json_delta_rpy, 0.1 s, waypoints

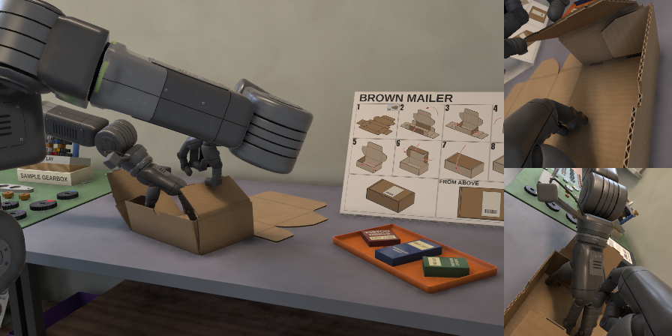R 449 -26 122, 0 21 -98, 3 98 21, 28, tips 16 17 107, 16 77 108, 6 44 74, -10 40 66, -21 39 59. L 441 62 14, 2 -2 -100, -61 79 -3, 96, tips 14 15 122, 21 -104 125, 4 -108 124, -13 -107 122, -28 -104 102. Base. Camera -356 -944 427, 71 67 -22, 68 -73 -4

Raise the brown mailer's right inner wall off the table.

{"right": {"position": {"x": 0.4, "y": 6.7, "z": 4.9}, "rotation": {"roll": -4.4, "pitch": -0.2, "yaw": 0.0}, "grip": 0.30, "thumb": {"thumb_x": -0.3, "thumb_y": -0.8, "thumb_z": -0.1}, "index": {"index_x": -0.1, "index_y": -0.1, "index_z": -0.7}, "middle": {"middle_x": 0.0, "middle_y": 0.1, "middle_z": 0.0}, "ring": {"ring_x": 0.0, "ring_y": 0.1, "ring_z": 0.2}, "little": {"little_x": 0.4, "little_y": 0.0, "little_z": 0.7}}, "left": {"position": {"x": -3.0, "y": 0.8, "z": -8.8}, "rotation": {"roll": 0.4, "pitch": 0.9, "yaw": -0.2}, "grip": 0.94, "thumb": {"thumb_x": 0.9, "thumb_y": -4.1, "thumb_z": 2.0}, "index": {"index_x": -0.6, "index_y": 0.6, "index_z": 0.5}, "middle": {"middle_x": 0.0, "middle_y": 2.0, "middle_z": 1.0}, "ring": {"ring_x": 0.9, "ring_y": -0.1, "ring_z": 0.0}, "little": {"little_x": 0.1, "little_y": -0.4, "little_z": 0.5}}, "base": {"forward": -0.1, "left": 0.5, "turn_left": 0.0}}
